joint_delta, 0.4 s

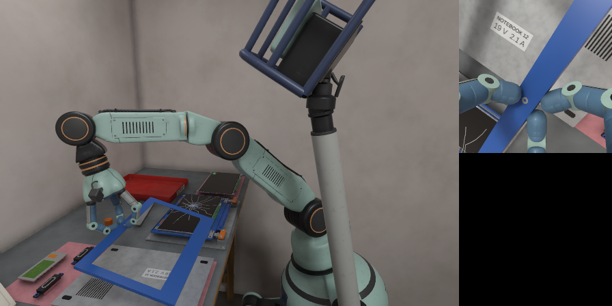R joints -32 29 48 1 107 33, 461 280 103, -31 -2 -95, 95 -1 -31, 17, tips 0 -23 134, 10 8 130, -11 8 130. Torso joints 24. Base. Camera 123 760 435, 16 -95 -26, -99 -17 2

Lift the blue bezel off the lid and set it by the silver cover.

R475488602474362519485t500506496i500497499m501498500
